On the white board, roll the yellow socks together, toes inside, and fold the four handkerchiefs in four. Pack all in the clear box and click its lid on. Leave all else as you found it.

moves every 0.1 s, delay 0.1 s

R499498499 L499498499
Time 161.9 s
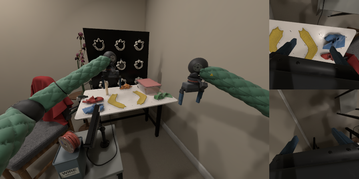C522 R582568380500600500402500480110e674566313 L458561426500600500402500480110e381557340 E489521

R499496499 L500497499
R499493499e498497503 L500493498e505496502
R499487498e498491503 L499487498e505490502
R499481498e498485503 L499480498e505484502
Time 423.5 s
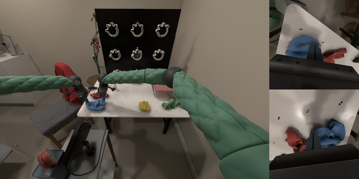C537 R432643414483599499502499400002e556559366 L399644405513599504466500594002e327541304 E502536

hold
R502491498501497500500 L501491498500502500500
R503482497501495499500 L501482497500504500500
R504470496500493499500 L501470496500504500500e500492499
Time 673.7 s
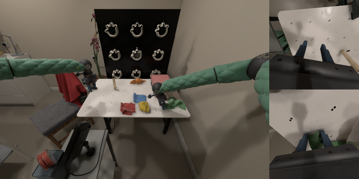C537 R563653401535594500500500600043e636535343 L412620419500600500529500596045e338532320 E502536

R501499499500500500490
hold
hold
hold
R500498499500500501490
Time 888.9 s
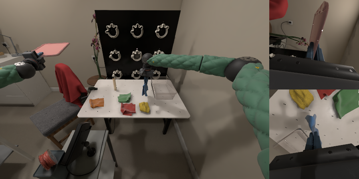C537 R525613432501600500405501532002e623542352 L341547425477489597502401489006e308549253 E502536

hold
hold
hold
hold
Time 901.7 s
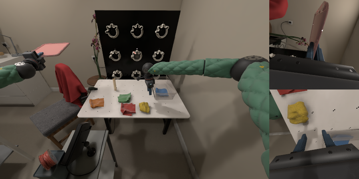C537 R529628415511599494487508599053e626542351 L341547425477489597502401489006e308549253 E502536

R476518475499496505500
R483513482499496505500
R490507489499497504500
hold
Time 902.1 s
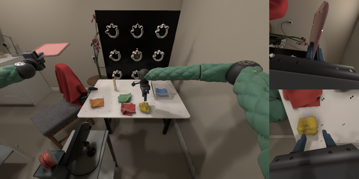C537 R520635406505600493481508598053e626547352 L341547425477489597502401489006e308549253 E502536

R500499498500500501503
hold
hold
hold
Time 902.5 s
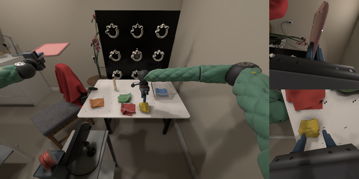C537 R520635406504600492481508598056e626547352 L341547425477489597502401489006e308549253 E502536

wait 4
R502499500
hold
R502499499
hold
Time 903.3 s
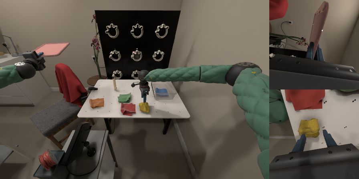C537 R520636406504600492481508598056e626548352 L341547425477489597502401489006e308549253 E502536

hold
R501515498500500501500e493511504
R501531497500500502500e493518504
R501536497
R501528499500500501500
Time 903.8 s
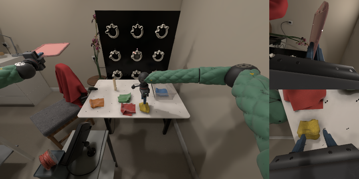C537 R520643406503600492481508598056e625552352 L341546425477489597502401489006e308549253 E502536

R500521499
R501518498
R501512499
R501508500
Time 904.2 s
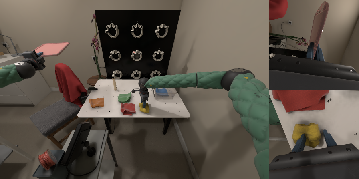C537 R520652405502600492481508598056e625556352 L341546425477489597502401489006e308549253 E502536

R500505499
R501504498500500500490
R501504499
hold
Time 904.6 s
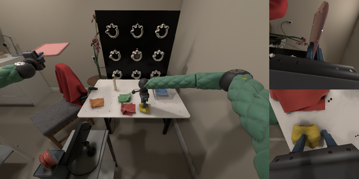C536 R520653406502600491481509598048e624557353 L341546425477489597502401489006e308549253 E502536

hold
R501504499501500500490
hold
hold
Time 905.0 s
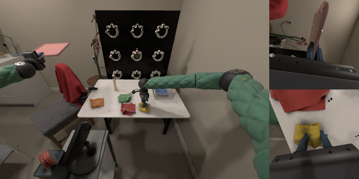C536 R520653406503600490481510598038e624557353 L341546425477489597502401489006e308549254 E502536

hold
R501504499502500501490
hold
R501505499501500500490
hold
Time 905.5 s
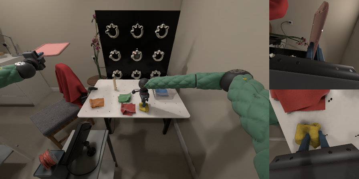C536 R520652406502600491481509598021e624556353 L341546425477489597502401489006e308549254 E502536

R501505499501500500496
hold
R501505499501500500490
hold
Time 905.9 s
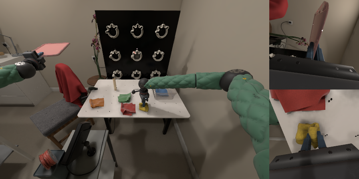C536 R520652406502600491481509598014e624556353 L341546425477489597502401489006e308549254 E502536

R501505499501500500493
R501505499501500500493
R501505499501500500494
R501505499501500500494
R502505499501500500494
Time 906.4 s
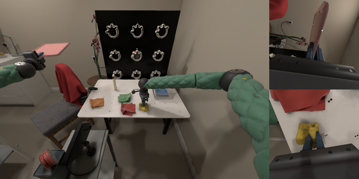C536 R520652406502600492480509598012e624556353 L341546425477489597502401489006e308549254 E502536

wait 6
R501499498502501501500
R502492496503501501500
R502483495504500501500
R502475494504500501500
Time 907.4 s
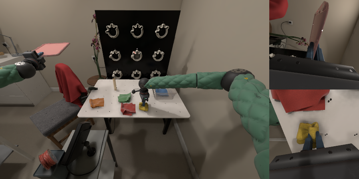C537 R520649405501600495481505598012e626554351 L341546425477489597502401489006e308549253 E502536

R501468495503503500500
R501464495501505500500e500483500
R500461497500506500500e498480501
R501462497500507500500 Le501497508
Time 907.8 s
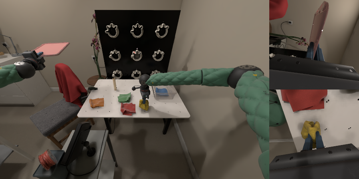C537 R520638403501600497485503599012e629547350 L340547425477489597502401489006e308549253 E502536

R501468498500507500500
R502478498500506500500
R501486499500504500500
hold
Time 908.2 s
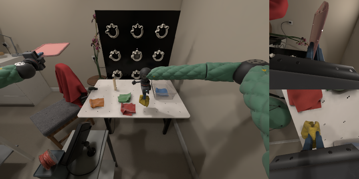C537 R520627403501600497494503600011e631542349 L341547425477489597502401489006e308549253 E502536

hold
hold
hold
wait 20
R501496500500508500500
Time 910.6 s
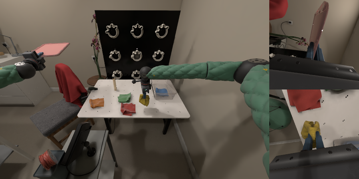C537 R520627403501600497494503600011e631543349 L341547425477489597502401489006e308549253 E502536

R501493501500515500500
R501489504501519500500
R502485506501519500500e494494503
R502481508501519500500e493490503
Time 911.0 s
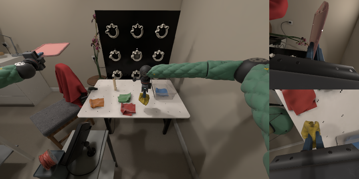C537 R520623405500600498517502598011e631541349 L341547425477489597502401489006e308549253 E502536

R502479510501519500500
R502478511501519500500
R503477513501519500500
R503479513501519500500
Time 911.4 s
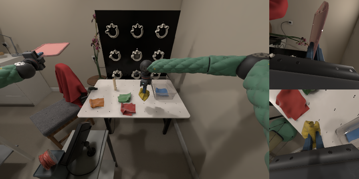C537 R521614410500600499545501589011e630536348 L341546425477489597502401489006e308549253 E502536

R503480514501519500500
R503483514501519500500
R503486514501518500500
R504490514501519500500
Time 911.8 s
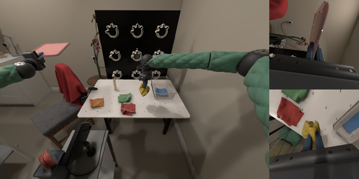C537 R522608416500600500564500577011e628533349 L341546425477489597502401489006e308549253 E502536

R505492515501520500500
R508494517500521500500
R510494518500520500500e490498505
R513494519500520500500
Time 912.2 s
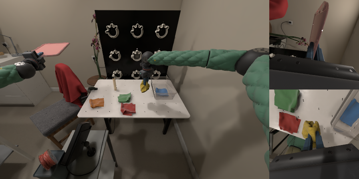C537 R524606423500600500583500556011e627532349 L341547425477489597502401489006e308549253 E502536

R514493520501521500500
R516495520501520500500
R517495522501520500500
R518495523500520500500
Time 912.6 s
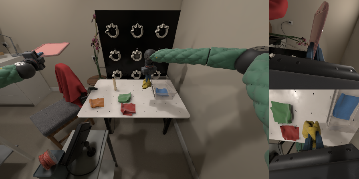C537 R530604432500600501595500530011e626531350 L341546425477489597502401489006e308549253 E502536

R518495523500520500500
R519496522500521500500
R520496522501521500500
R519497521501520500500
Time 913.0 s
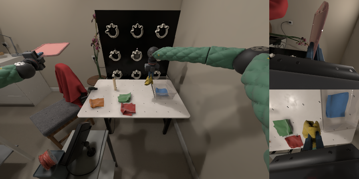C537 R537603441500600500600500502011e625531350 L341547425477489597502401489006e308549253 E502536

R519497521501520500500
R517497520500520500500
R516497519500520500500e486503507
R516498518502520501500e487502508
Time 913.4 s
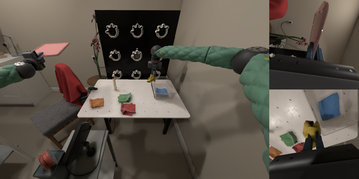C537 R545603451500600500596500471011e623531351 L340546425477489597502401489006e308549252 E502536

R516499518503520502500
R517500519503520502500
R518503520503520502500
R518503521504520502500
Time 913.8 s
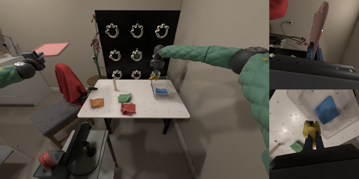C537 R551604459498600504586503449011e623532351 L341547425477489597502401489006e308549252 E502536

R518504520504520502500
R519504520503520502500
R519505519503520502500
R519505519503520502500
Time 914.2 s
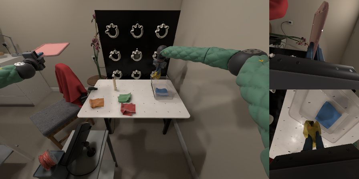C537 R558606468497600509568508427011e622534352 L340547425477489597502401489006e308549252 E502536

R518506518504520502500
R517505518504520503500
R516505516503519502500
R515504515503520502500
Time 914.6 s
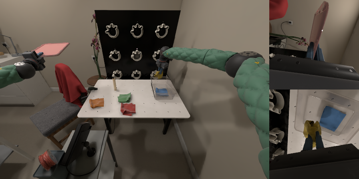C537 R565609476497599514543514411011e621537353 L340547425477489597502401489006e307549252 E502536

R513504513503520502500
R512503510504520502500
R510503508504520502500
R507501505503519502500
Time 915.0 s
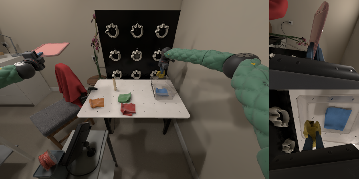C537 R569611480499598519519519404011e620538353 L340547425477489597502401489006e308549252 E502536

R505500503503518502500
R503499501502512502500
hold
R501498499
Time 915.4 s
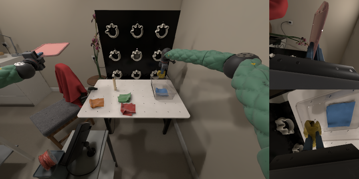C537 R570611482500598521502521402011e620538353 L340547425477489597502401489006e308549252 E502536

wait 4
R501499498500501500500
hold
hold
R501498499
hold
hold
hold
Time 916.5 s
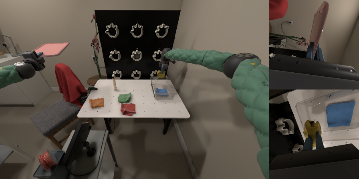C537 R570611482500598521502521402011e620538353 L340547425477489597502401489006e308549252 E502536

hold
R502508501503500500500e491507504
R503519504507500500500
R505534506509501501500
R506542507509501501500
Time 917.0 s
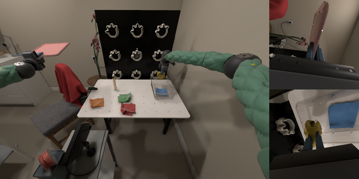C537 R571618484500596528502528404011e621540353 L340546425477489597502401489006e308549252 E502536

R507547506509500501500
R505542505509500500500
R504533499511501500500
R502523493512501500500
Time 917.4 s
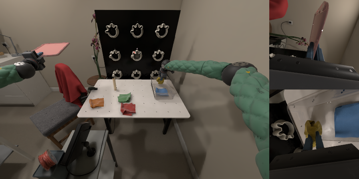C537 R572636486500592540502540408011e624549352 L340546424477489597502401489006e307549252 E502536

R502515490510500500500
R501510490507500501500
R501509491505500501500
R500510491505500500500e500506500
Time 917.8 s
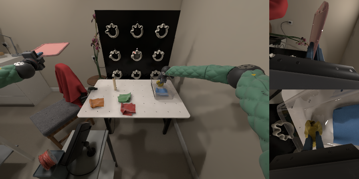C537 R573642482499587550501550413011e630550349 L340546425477489597502401489006e307549252 E502536

R500512489505500500500e500506500
R501513486505500500500e502506499
R502512487
R501509490502500501500
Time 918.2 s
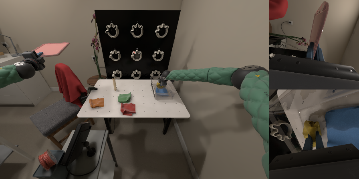C537 R573647478500584555502555416011e633550347 L340546425477489597502401489006e307549252 E502536

R501507492
R501505494
R500503496500500500500
R501501498
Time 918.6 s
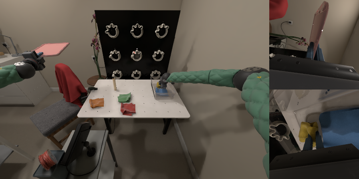C537 R573650476499583555502555417011e634551347 L340546425477489597502401489006e307549253 E502536

hold
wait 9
R501499499500500500515
R501498499500500500507
hold
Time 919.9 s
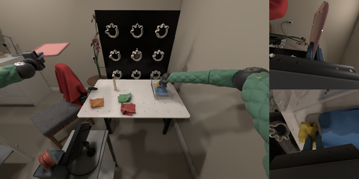C537 R573650476499584555502555416016e634551347 L340546425477489597502401489006e307549253 E502536

hold
hold
hold
R500498499500500500518
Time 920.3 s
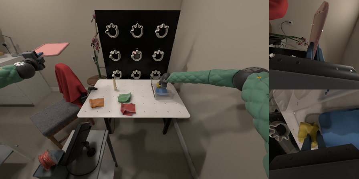C537 R573650476499584555502555416018e634551346 L340546425477489597502401489006e307549252 E502536

R500497499
R501495497499500500500
R501491494498500500500
R501486491497500500500
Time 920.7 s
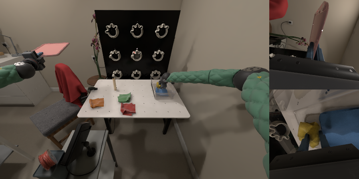C537 R573648475499584554502554416036e635550346 L340546425477489597502401489006e307549252 E502536

R501482488496500500500
R500476486494500500500
R499470484491500499500
R498467483489500499500e494484503
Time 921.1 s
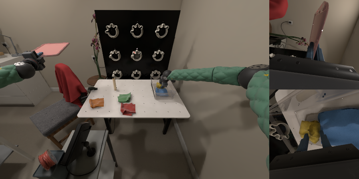C537 R573640470500589546502546411036e637545344 L340546425477489597502401489006e307549252 E502536

R497465481488501499500e492481504
R497474484490501499500
R499485491
R501496497
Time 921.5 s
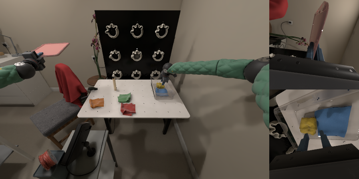C537 R571630464502594535502535406036e637538344 L340547425477489597502401489006e308549253 E502536

hold
hold
hold
R494491493497493498500
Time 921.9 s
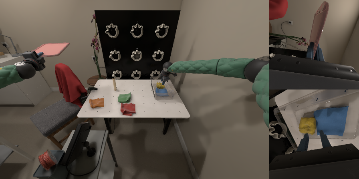C537 R571630464502594535502535406036e637538344 L340547425477489597502401489006e307549252 E502536

R486484486494487496500
R475480484492484495500
R468483484491484495500
R462485485492484495500
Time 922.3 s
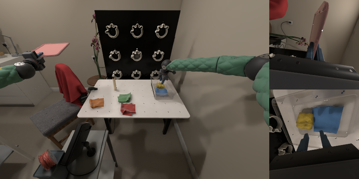C537 R564625460501596527520526406036e633534346 L340547425477489597502401489006e307549253 E502536

R461488486492485495500
R461491486492485495500
R462494485492484496500e467499517
R463496485494483498500
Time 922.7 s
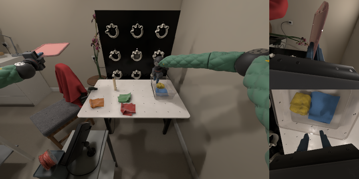C537 R548621454504599516542513410036e624532351 L340547425477489597502401489006e308549253 E502536

R465498486496482500500
R466501486497482500500
R465501487498482501500
R464501488498482501500
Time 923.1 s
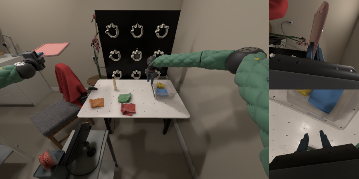C537 R533621449502599511564508423036e617533354 L341547425477489597502401489006e308549253 E502536

R465502488497482501500
R464502487497482501500
R464503486497482501500
R465504485497482501500
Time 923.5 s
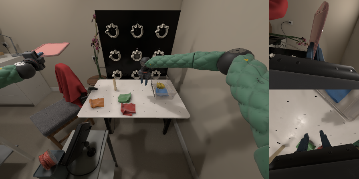C537 R518622444498600507581506442036e610535357 L341547425477489597502401489006e308549253 E502536

R466505485497481501500e472511511
R467505485497481501500
R467506484498482501500
R466513482499483502500
